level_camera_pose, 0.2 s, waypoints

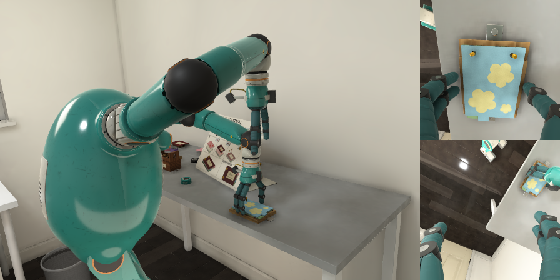R 115 214 825, 0 100 1, 28 -1 96, 126, tips 0 -75 146, 12 74 147, -12 74 147. L 116 508 1063, -3 100 -2, 74 3 67, 96, tips 0 59 145, 12 -54 147, -12 -54 147. Base. Camera 539, -1 24 97, 100 6 0
R529554456500600501528499596126t500500500i500500500m500500500 L529627516497600498574503567096t500500500i500500500m500500500 B500500500

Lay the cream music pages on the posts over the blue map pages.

R529554456500600500527499596126 L529627516498600497574504567098i500498500m500497500
